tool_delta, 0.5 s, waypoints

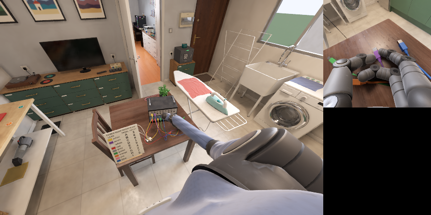R 237 977 728, 77 64 0, -15 18 -97, 0, tips 0 -15 165, 15 12 175, -15 -25 119. Base. Camera 1737, 0 69 72, 100 0 0

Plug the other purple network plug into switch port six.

R505496492515492498500t500520493i500488495m500500500 B500500500
